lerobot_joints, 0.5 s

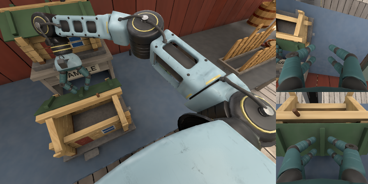R joints 102 4 -103 52 -49 102 148, 473 -3 986, -46 10 -88, 18 98 2, 28, tips 18 -22 130, 19 22 130, -19 22 131, -19 -22 130. L joints 134 58 -107 105 -63 104 139, 419 257 1110, 0 -1 -100, -3 100 -1, 33, tips 19 25 131, 19 -24 131, -19 -25 131, -19 24 131. Torso joints 648. Base. Camera 114 -40 1338, 47 -33 -81, -57 -82 0
{"right_j1.pos": 101.6, "right_j2.pos": 4.0, "right_j3.pos": -102.9, "right_j4.pos": 52.0, "right_j5.pos": -49.3, "right_j6.pos": 101.9, "right_j7.pos": 148.5, "right_grip.pos": 25, "right_thumb_x.pos": 18.1, "right_thumb_y.pos": -22.3, "right_thumb_z.pos": 130.5, "right_index_x.pos": 18.6, "right_index_y.pos": 22.2, "right_index_z.pos": 130.5, "right_middle_x.pos": -18.6, "right_middle_y.pos": 22.2, "right_middle_z.pos": 130.6, "right_ring_x.pos": -18.6, "right_ring_y.pos": -22.0, "right_ring_z.pos": 130.2, "left_j1.pos": 133.6, "left_j2.pos": 58.0, "left_j3.pos": -107.0, "left_j4.pos": 105.1, "left_j5.pos": -62.8, "left_j6.pos": 103.5, "left_j7.pos": 138.7, "left_grip.pos": 29, "left_thumb_x.pos": 18.6, "left_thumb_y.pos": 24.6, "left_thumb_z.pos": 131.2, "left_index_x.pos": 18.6, "left_index_y.pos": -24.2, "left_index_z.pos": 131.2, "left_middle_x.pos": -18.6, "left_middle_y.pos": -25.0, "left_middle_z.pos": 131.1, "left_ring_x.pos": -18.6, "left_ring_y.pos": 24.3, "left_ring_z.pos": 131.2, "t1.pos": 648.3, "forward.pos": 0.0, "left.pos": 0.0, "turn_left.pos": 0.0}

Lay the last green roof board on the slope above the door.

{"right_j1.pos": 105.3, "right_j2.pos": 22.1, "right_j3.pos": -102.0, "right_j4.pos": 68.8, "right_j5.pos": -56.9, "right_j6.pos": 100.4, "right_j7.pos": 126.7, "right_grip.pos": 27, "right_thumb_x.pos": 18.1, "right_thumb_y.pos": -23.0, "right_thumb_z.pos": 130.6, "right_index_x.pos": 18.6, "right_index_y.pos": 23.0, "right_index_z.pos": 131.3, "right_middle_x.pos": -18.6, "right_middle_y.pos": 22.9, "right_middle_z.pos": 131.4, "right_ring_x.pos": -18.6, "right_ring_y.pos": -23.3, "right_ring_z.pos": 131.0, "left_j1.pos": 133.6, "left_j2.pos": 58.0, "left_j3.pos": -106.9, "left_j4.pos": 105.2, "left_j5.pos": -62.7, "left_j6.pos": 103.5, "left_j7.pos": 138.7, "left_grip.pos": 29, "left_thumb_x.pos": 18.6, "left_thumb_y.pos": 24.3, "left_thumb_z.pos": 131.0, "left_index_x.pos": 18.6, "left_index_y.pos": -23.9, "left_index_z.pos": 131.2, "left_middle_x.pos": -18.6, "left_middle_y.pos": -25.1, "left_middle_z.pos": 131.0, "left_ring_x.pos": -18.6, "left_ring_y.pos": 24.1, "left_ring_z.pos": 130.8, "t1.pos": 648.3, "forward.pos": 0.0, "left.pos": 0.1, "turn_left.pos": 0.0}
